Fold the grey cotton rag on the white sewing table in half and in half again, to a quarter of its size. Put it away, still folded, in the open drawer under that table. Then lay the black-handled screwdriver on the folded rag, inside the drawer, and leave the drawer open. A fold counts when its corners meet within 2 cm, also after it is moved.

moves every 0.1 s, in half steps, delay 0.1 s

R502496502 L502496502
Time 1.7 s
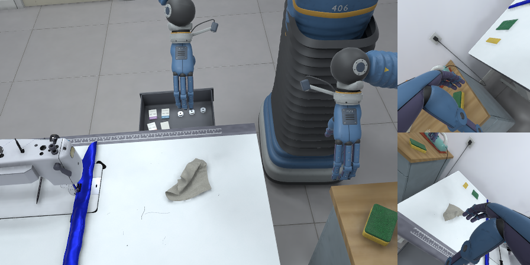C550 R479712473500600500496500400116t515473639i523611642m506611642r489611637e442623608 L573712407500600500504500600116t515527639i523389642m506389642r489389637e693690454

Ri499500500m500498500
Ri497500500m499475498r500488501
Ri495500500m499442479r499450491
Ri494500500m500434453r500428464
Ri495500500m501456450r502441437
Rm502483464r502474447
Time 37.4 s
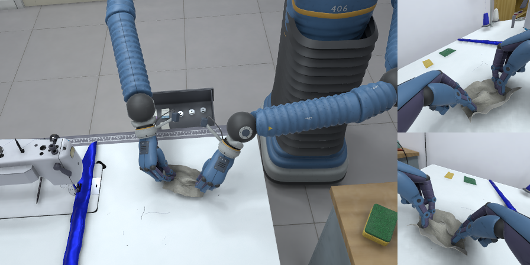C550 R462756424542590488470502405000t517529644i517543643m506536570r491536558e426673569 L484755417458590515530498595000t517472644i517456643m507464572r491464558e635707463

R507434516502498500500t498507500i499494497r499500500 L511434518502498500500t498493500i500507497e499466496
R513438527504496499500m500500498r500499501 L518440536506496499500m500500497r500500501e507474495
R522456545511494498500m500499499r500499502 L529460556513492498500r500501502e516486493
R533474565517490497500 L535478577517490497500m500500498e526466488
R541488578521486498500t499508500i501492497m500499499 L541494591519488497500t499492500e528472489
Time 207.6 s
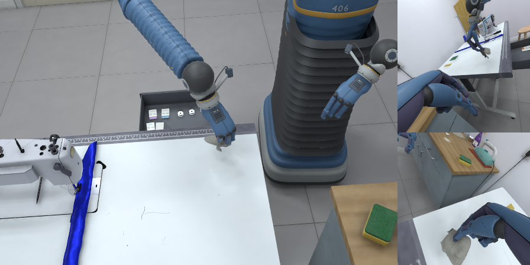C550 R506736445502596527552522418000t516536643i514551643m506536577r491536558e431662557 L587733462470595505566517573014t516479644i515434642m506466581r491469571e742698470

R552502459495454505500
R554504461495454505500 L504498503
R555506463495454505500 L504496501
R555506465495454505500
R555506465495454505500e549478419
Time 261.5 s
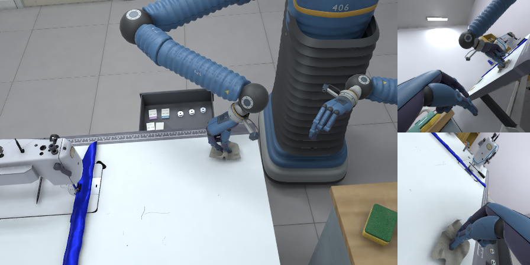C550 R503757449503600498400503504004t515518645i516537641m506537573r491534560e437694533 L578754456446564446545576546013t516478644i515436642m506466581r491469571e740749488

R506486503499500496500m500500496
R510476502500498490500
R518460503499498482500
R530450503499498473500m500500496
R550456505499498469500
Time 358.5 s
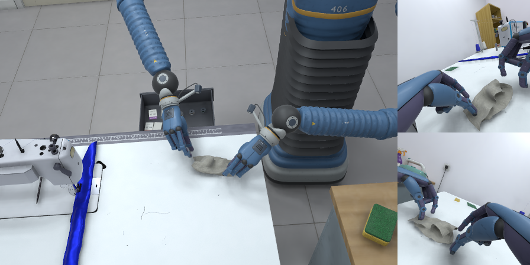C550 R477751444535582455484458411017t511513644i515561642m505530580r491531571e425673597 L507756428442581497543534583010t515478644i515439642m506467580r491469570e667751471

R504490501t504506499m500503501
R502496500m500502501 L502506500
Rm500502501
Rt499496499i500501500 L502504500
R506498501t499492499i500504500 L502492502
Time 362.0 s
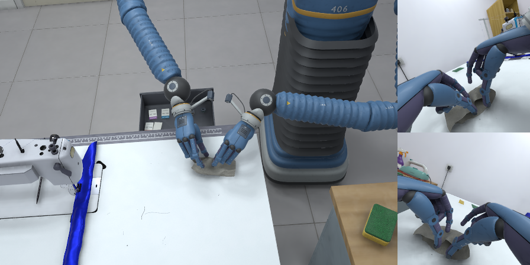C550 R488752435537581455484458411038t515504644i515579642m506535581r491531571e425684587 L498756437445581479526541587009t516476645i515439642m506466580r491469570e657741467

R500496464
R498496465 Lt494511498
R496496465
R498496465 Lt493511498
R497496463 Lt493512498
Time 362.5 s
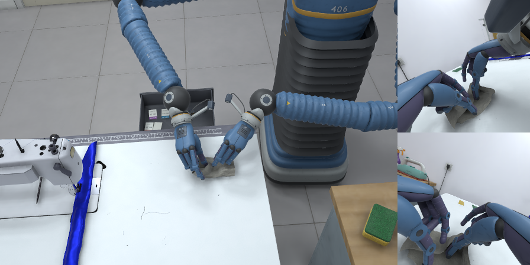C550 R488753426537582455484458411038t515504644i515579642m506535581r491531571e425694581 L498756437445581479526541587009t515477645i515439642m506466580r491469570e656741467

R497496461
R493496460
R493496460
R493496460 Lt493513498
R495496460e509524463
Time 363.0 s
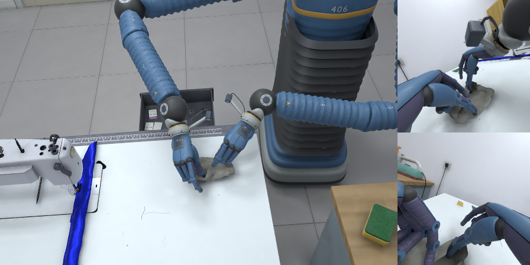C550 R486753415537581455484458411038t515504644i515579642m506535581r491531571e426702573 L498756437445581479526541587009t515477645i515439642m506466580r491469570e656742467

R495496460e508520465
R493494460e508518467 L502508502
R493496462
R492490464
R484472477 Lt493514498
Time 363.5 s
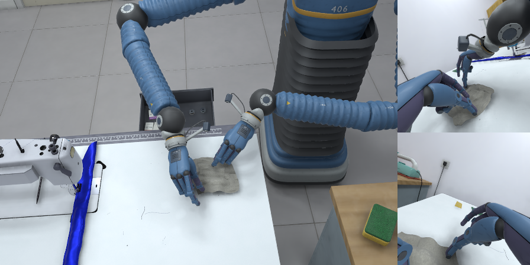C550 R484753404537581455484458411038t515504644i515579642m506535581r491531571e428707564 L498756437445581479526541587009t515477645i515439642m506466580r491469570e656741467

R474454489 Lt493514497
R474450497 L502506502
R480458500
R490474500
L502508502
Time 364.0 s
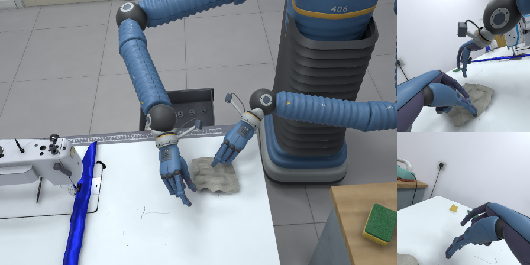C550 R478744400537581455484458411038t515504644i515579642m506535581r491531571e428704563 L498756437445581479526541587011t515478644i515439642m506466580r491469570e656741467

hold
hold
R503496515502500500500t500503500i500496500 L502494502t493515497i500498500e496478491
R503494531506496499500t500506501i500493500 L504478501500498500500e498448477
R501490551513494498500t500509501i500490500 L511466498504496501500t494514497e501430470
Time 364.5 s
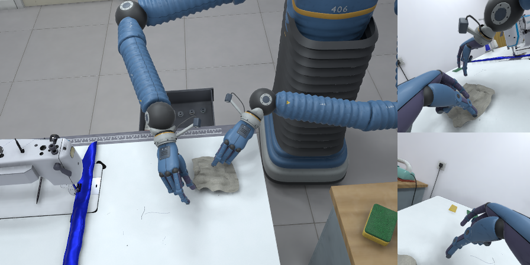C550 R477744402537582456484459410035t516505644i515577642m506535581r491531571e428703563 L498755437445581479526541588014t513482644i515438642m506468580r491469570e657740466

R504488566516492499500t499511501i500490500 L521460496508494499500t499503499m501498500e505424470
R505488572516490499500t499511500i500495500m500499500 L534460490515490497500t501498500e512412470
R505488574518490499500t499503500i500495500 L546462484521486496500t501497500e515424474
R503492572519490497500t499504500 L548466480523484494500e515456484
R504492566519490497500t499502500i500498499 L544472483523484494500m500498501e511482494
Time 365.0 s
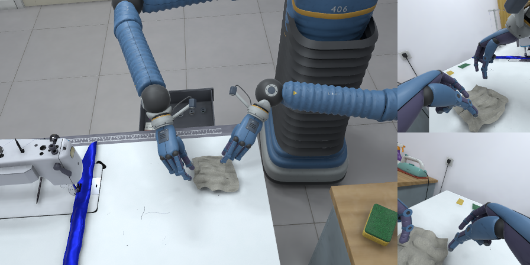C550 R478742420541587472491473404020t516515645i515565642m506536581r491531571e426694574 L506746434448584484518529594013t516480644i515437643m506467580r491469570e661719458

R503492551514492499500t499505500i500497498m500499497r500501497 L533474488517488497500t499501499e505488497
R503494537508494499500t499502500i500499500m500499500r500500499 L524482492511492498500m500499501
R503498519t499500500i500501501r500500501
R503496507502498500500t499503500i500498500m501498498r500500499 L504494501t499503499
Rt499501500i499500500m500498500r500500501
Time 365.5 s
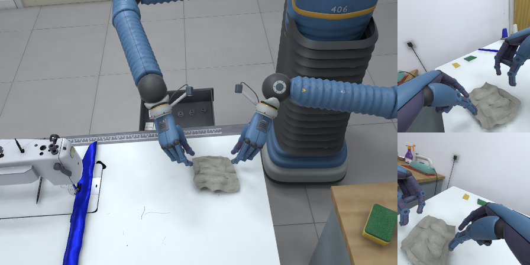C550 R478741430543588481495481402018t516516645i515563642m506536580r491532570e425689582 L512742431451587490511518598011t516477644i515437643m506466581r491469570e664716457

Rt499500500i500499500
R502496498t498503500i500497499m500499498r500500499 L502498502
R506498489498502500500t499504500m501499496r500500496 L498500502496502501500
R511504474494502501500m501500496 L490506500492504501500m500499501
R516512454490502500500t499500500i500503501m500499502r500500502 L480512500486508501500
R518516442486504501500t499501500i500502501 L474516499479510504500t499504498
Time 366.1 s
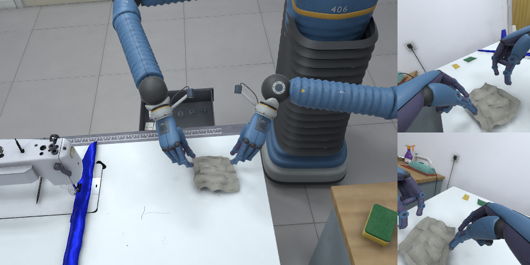C550 R479742427543588480495480402014t516519645i515559641m506536578r491532567e425691579 L511743431451586488512520597011t516477644i515437643m506466581r491469570e664716457

R523518437484504501500i500503501m500499501r500500503 L476520498479510504500
R523518439484502501500m500499501 L480518498481508503500e485512505
R518518455487502502500 L486516499487506502500t499505498e487508506
R511520474492502501500 L491516503493504503500e489512506
R506522487494502501500 L495518503t499506498m500500501
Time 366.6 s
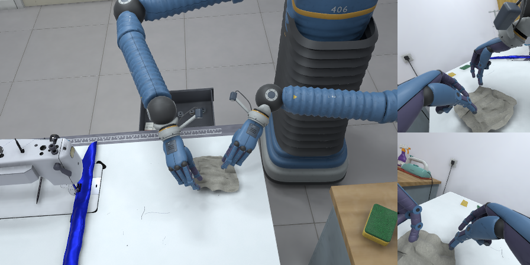C550 R483748411542585468493468405016t516518645i515563642m506536580r491531570e427700567 L504749430448583478519536591009t516475644i515437643m506465581r491469570e661719458

R505524495 L498524502
R504522499 L500522500
R502518500 L502518500498500500500
R502510502 L502508502
hold
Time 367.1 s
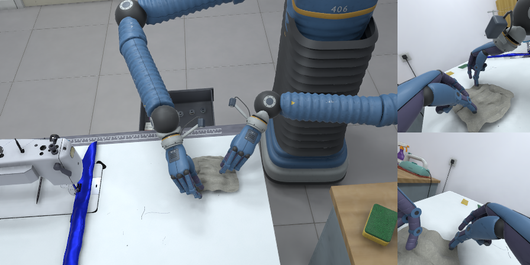C550 R484755409541584466493466406016t516518645i515563642m506536580r491531570e428703565 L503755430447582478520537591008t517474644i515437643m506465581r491469570e661723460

L502496502t499507499
hold
Lt498506499m501500500
Lm500500499
R504498501
R506500499 Lt498504500m500500499
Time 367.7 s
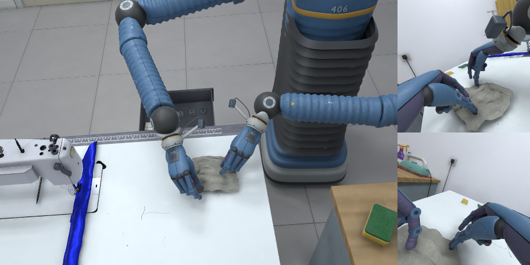C550 R484755409541584466493466406016t516518645i515563642m506536580r491531570e428703565 L503756430447582477520538591010t517476644i515437643m506466581r491469570e661724460

R506502499
R506504499
Rt498502500
Lt499501500
Rt497502500
R504504501500500500500
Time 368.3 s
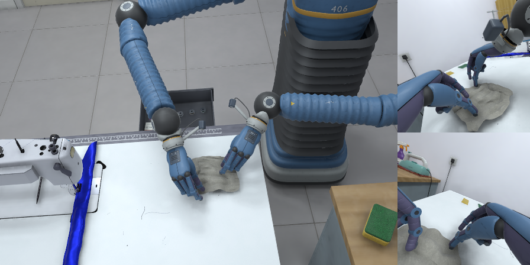C550 R485756408541584466493466406015t517519645i515563642m506536580r491531570e428704565 L503756430447582477520538591013t516479645i515437643m506466581r491469570e661724460

Rt496502499
hold
hold
R504504501t496500500 L500498500
L498500500
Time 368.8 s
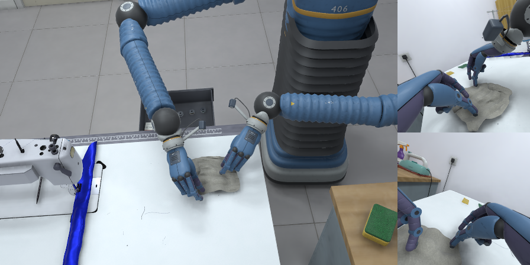C550 R485756408542585466493466406012t516522644i515563642m506536580r491531570e428704564 L503756430447582477520538591013t516479645i515437643m506466581r491469570e661724460

Rt495499499 L498500502
hold
Rt495498499 Lt498502500
hold
Lt497503500
Rt495497499
L503500505t497504500
Rt495496499 L510502510
L515504517t496505499
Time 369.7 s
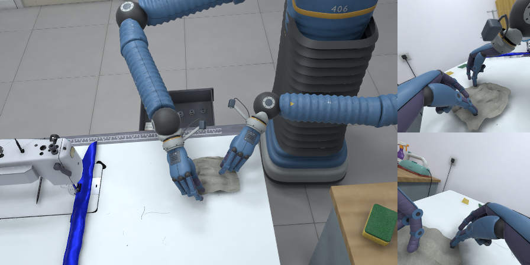C550 R485756408542585466492466406013t516522644i515563642m506536580r491531570e428704564 L503756430447582477520538591011t516478645i515437643m506466581r491469570e660724460

Rt494496499 L515506519t496506499
L515508517t495507499
Rt494495499 L515510519t495509499
L515510519t494511499
L515512517t494514498
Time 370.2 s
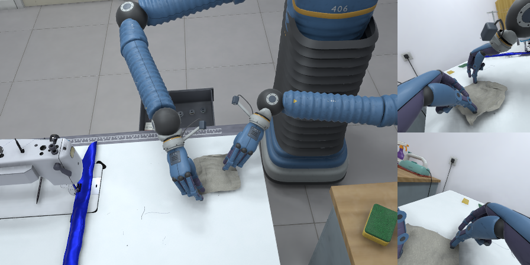C550 R485756408542584466492466406013t515521644i515563642m506535580r491531570e428704564 L506756434447582477519538591007t517473645i515437643m506466580r491469570e663726460

R502506500 L514512515t493516498
Rt494495499 Lt492517498
Rt494495499 Lt492519498
Lt491520497
Lt491522497
R504500503t494495499 L502502502t490523496
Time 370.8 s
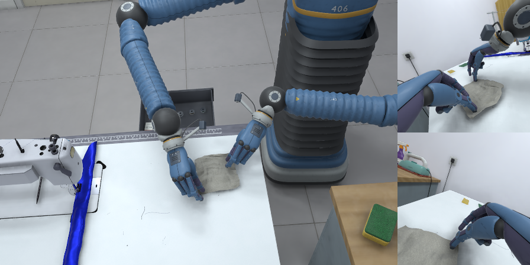C550 R485756408542584466492466406014t515520644i515563642m506535580r491531570e428705564 L508756436447582477519538591007t517473645i515437643m506466580r491469570e665727460

R504488503 L502488502t490524496
R502472511498498502500 L503474496t490522496e495482493
R502458525 L505458483t492516496e500470490
R502458545t500501500 L511456461t497504498m501498500e504468491
R503472563t502502500 L515472442500502500500t501495500e507478495
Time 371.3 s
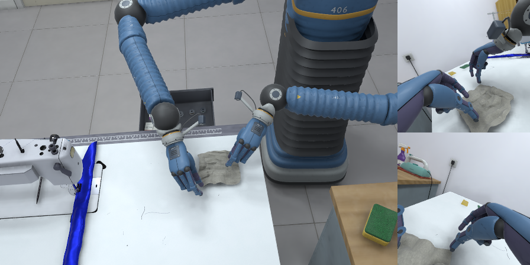C550 R485751411541584466493466406017t513517644i515563642m506535581r491531570e427702567 L509751433447582477520538591020t513488644i515437643m505469581r491469570e665724459

R501486571 L515488428t502494500e507486497
R501492571t500502500 L514494423t501496500m501498500e505490497
R502494559 L512496435e501490496
R502496543 L510496453t499500499
R503494527 L507494473m500499501
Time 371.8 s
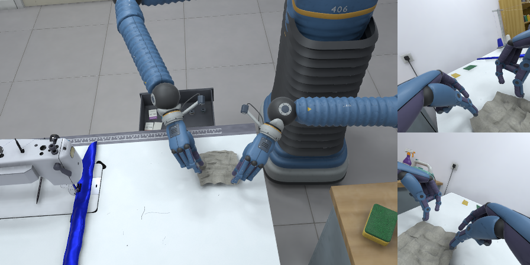C550 R484748428541584466493465406015t516519644i515563642m506535581r491531570e425691581 L512749415447582478521537591013t516479644i515437643m506466581r491469570e669718457

hold
L502496500
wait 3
Rt499500499
hold
hold
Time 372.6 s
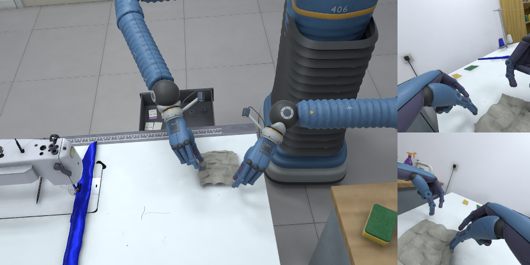C550 R484748430541584466493466406014t516521644i515563642m506535581r491531570e425688584 L512748413447582478520537590011t517477644i515437643m506466581r491469570e669718457

hold
R504508501 L500506498500498500500t499504498
R504518501t499498499 L499514496m499500501
R504524503 L499520496
R504522503 L500520498
R504520503 L502522502
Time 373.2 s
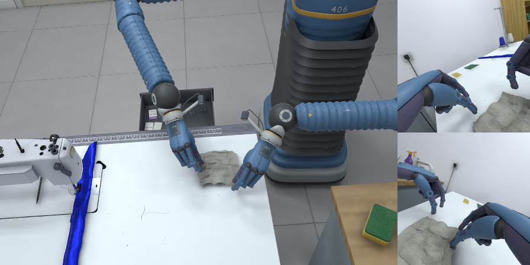C550 R485751430541584466493466406013t516521644i515563642m506535581r491531570e425689583 L512751412448582478520537591009t517475644i515437643m506465582r491469570e668720458

R502518502m500499501 L502520502e491512504
R502510502 L502510502
hold
Rt499498500m501499500
Lt499505499
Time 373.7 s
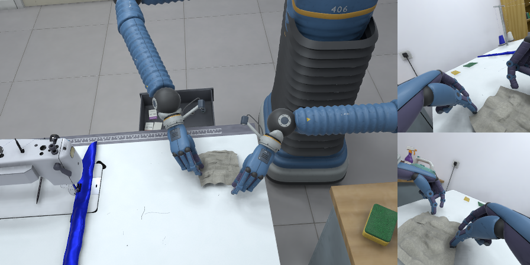C550 R484756430541584466493466406013t516520644i515563642m506535581r491531570e425690582 L511756412448582478520537591009t517475644i515437643m505465582r491469570e668722458

hold
Rt498500500
L500498500m501500500
L498502500
Rt497500500 L498504500t499504499
Rt498500500 L500504500t497505500m500500499
L500504500t497506500
Lt496507500
Lt496507500
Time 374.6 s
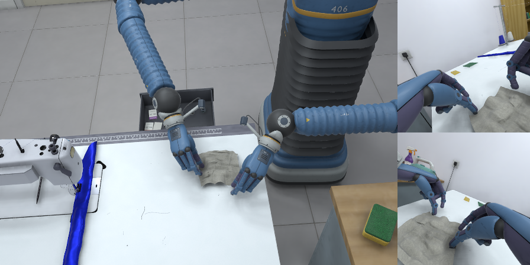C550 R485756430541584466493466406014t517520645i515563642m507534581r491531570e425690582 L511756412447582478520537591011t517477645i515437643m506466581r491469570e667723459

Lt495507500
Lt495508499
R504498501
R506500499t497500500 L500508502t495509499
R506502499 Lt494509499
L502506502t494510499
Rt496499499
Lt494511499
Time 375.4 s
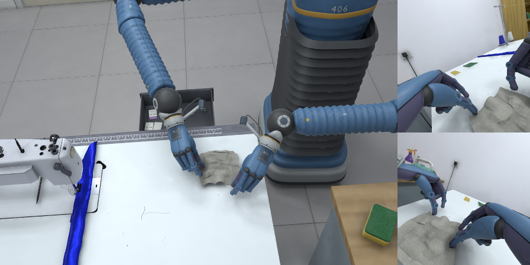C550 R485756430541584466493466406013t517521644i515563642m507534581r491531570e425691582 L511756412447582478520537591011t516477645i515437643m506466581r491469570e667722459

Rt495499499 L502508502t494512498
hold
R501502504 Lt493512498
R494502509t495498499 Lt493513498
R488504512t494497499 L502508502
R485506516 Lt493514498
R487508516t494495499
R487510516t493494499 Lt492514497
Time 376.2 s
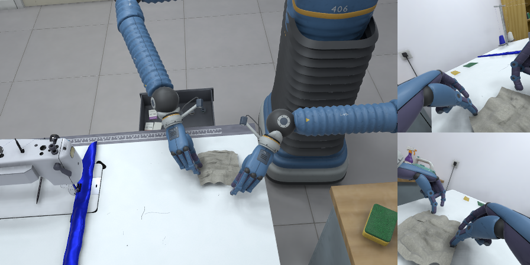C550 R483756432542584466493466406011t516523644i515563642m507535581r491531570e425689584 L511756411447582478519537591012t516478645i515437643m506466581r491469570e667723459

R487512516 Lt492514497
R485512518t492491499
R483514517
R485514518t491488498 Lt492514497
R487516514t490486498
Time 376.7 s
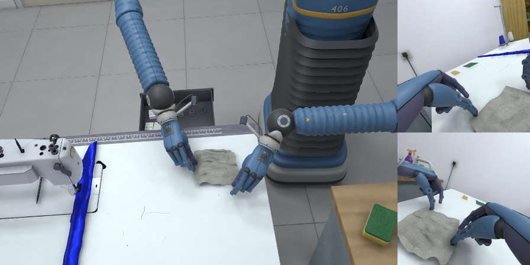C550 R479756435542584466493466406008t517526645i515563642m507535581r491531570e425685587 L511756411447582478519537591013t515480645i515437643m506466581r491469570e667723459

Rt489485498
Rt489483498
Rt488482497
R501516504t488482497
Rt487482497
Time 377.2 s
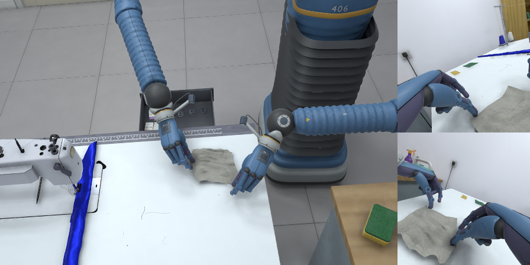C550 R477756437542584466493466406009t517525645i515563642m507534581r491531570e425684589 L511756411447582478519537591014t515480644i515437643m506466581r491469570e667723459

R501516504t487481496i500499500
R501506504t486478496i500502500 L502498502t492516497i500498500
R501492504t486476495 L501482504
R502476500502500502500t487477495 L502466511502498500500t493514497e494486497
R505460497504498503500 L504454521508494499500t497505499e491476494
R507454493509494504500t494493498m501503500 L506456536516488499500t501497500m501498500e482480497
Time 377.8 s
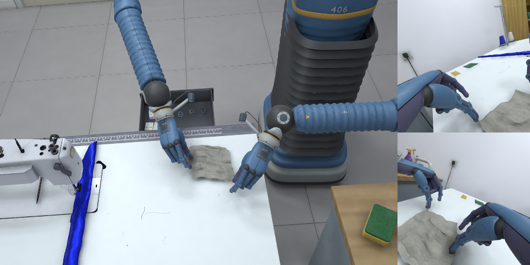C550 R476754436541585467493467406021t512511644i515565642m505531581r491531570e425683590 L510752413448583479518535592022t512488644i515435643m505468581r491469570e667721458

R508462489520490502500t501503500m501504499 L506468548522482500500t502495500e473492501
R509470485526488501500t502506500 L505474552527478499500t501496500e467496504
R509474481528486501500t502505500m501502500 L502478555529478497500e463488502
R507474481528486501500t500502500m501501500 L503476553529478497500e466464496
R507476483526488501500 L503478549527480497500t499501499m500499500e471448493
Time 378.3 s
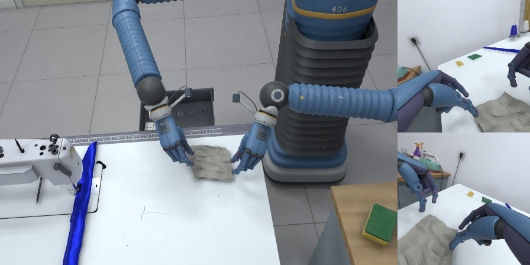C550 R478746434543590490503487401016t516518644i515565642m506534581r491531570e425689582 L512745426451587489502513599016t516481644i515435643m506466581r491469570e662717458

R506478487522490502500 L505480541521484498500e477450494
R507486493516494501500 L505486531514488499500e480464496
R505492497508496499500 L503490517508494499500e484480499
R502494500502498500500t499499499 L501494506504498499500t499503499e487494502
L502496502e489502502
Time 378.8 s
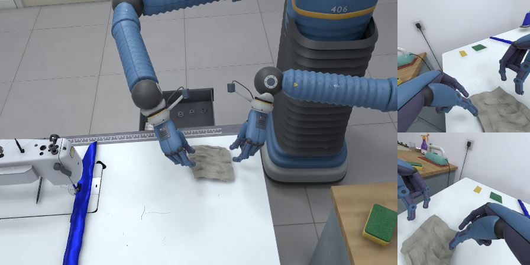C550 R479742432543590506510502401016t516518644i515565642m506534581r491531570e426696572 L512741434453588496490499600014t516479644i515435643m506466581r491469570e659706456

Rm500500501 Le489504502
hold
Lm500500501
hold
R500496502
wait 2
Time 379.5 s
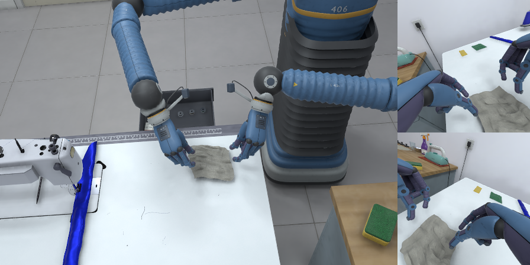C550 R479742432543590506510502401015t517520644i515565642m506534581r491531570e426696572 L512741434454589497490499600014t516479644i515434643m506466581r491469570e658706456

L504498501
L506498501494508499500
L508500503486516498500
L511500504476526496500
Rm500500501 L513502506469536492500e530480493
L517504507463542491500e536474492
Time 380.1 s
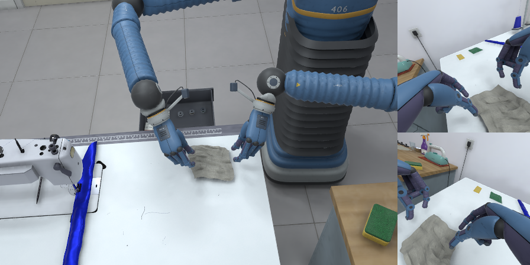C550 R479742432543590506510502401015t517520644i515565642m506534581r491531570e426696572 L513742434455589493502509600014t516479644i515434643m506466581r491469570e662705455

L517504507461544491500e540476493
Rt499497498 L517504507461544491500e538482495
L515506507463544491500e535484496
L513508506463544491500e533484498
L511510506463544493500e531494499
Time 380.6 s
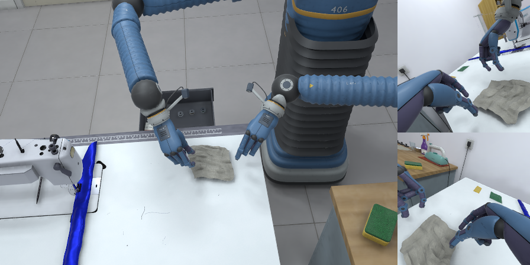C550 R479742432543590506510502401013t517522644i515565642m506535582r491531570e426696572 L517744434458588479541540582014t516479644i515434643m506466581r491469570e673697453

L513516506461540503500e540530503
L515522507459536515500e549576509
L513526506460534521500e552608517
R502496500 L507526505464532520500
L503520505471524517500
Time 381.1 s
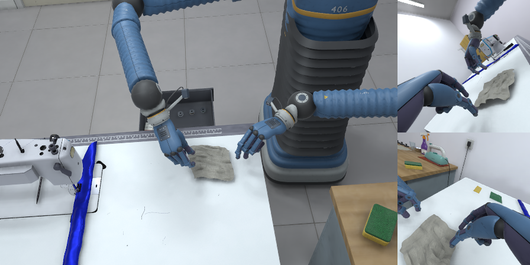C550 R479743432543590506510502401013t517522644i515565642m506535582r491531570e426696572 L519749435444575465561566543014t516479644i515434643m506466581r491469570e686708455

L503514505481516513500t500503498
L502504502491508506500
Lt499504498
R502496502 L502496500
hold
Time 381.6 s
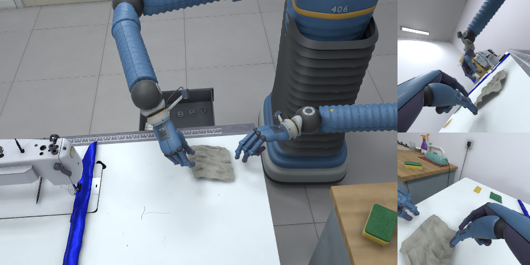C550 R479742432543590506510502401013t517522644i515565642m506535582r491531570e426696572 L519752435433564462560577523012t517477644i515434643m506466582r491469570e692724459

hold
hold
R504498499496502501500 L497492504506494499500
R505500495490504500500 L493486505514488499500
R506504491484508499500 L486478508525482494500e458446482
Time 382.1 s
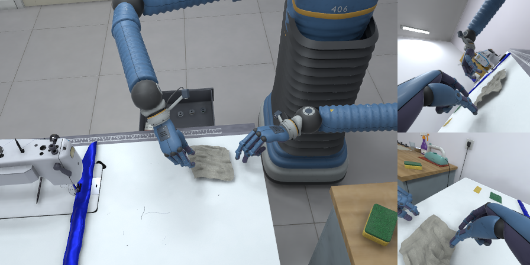C550 R479743431543590505510501400013t517522644i515565642m506535582r491531570e426696572 L519752435434565462560576526012t517477644i515434643m506466582r491469570e691723459

R506508487480510500500 L482474511536474492500e445430478
R509514483474512499500 L477474512540470491500e436434482
R511516482470514499500 L475480514542468491500e431452490
R511514484470514499500 L473482513541464499500e429484497
R508514489474512499500 L470490519537462507500
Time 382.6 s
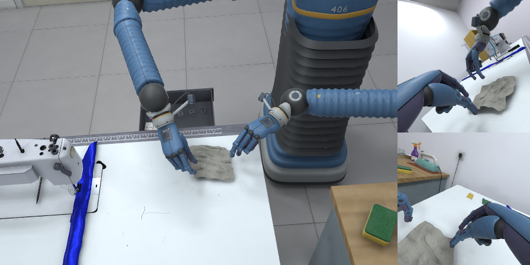C550 R480746426543589482500481402013t517522644i515565642m506535582r491531570e425694576 L514748438446579471553559561012t517477644i515434643m506466582r491469570e679709455

R507514493482510499500 L469498517532460512500t499506499
R507508493488506500500 L471504515528462513500e432552518
R507512495 L477510512521472510500
R507514497 L486510508513482506500
R504516499 L491518504506490503500
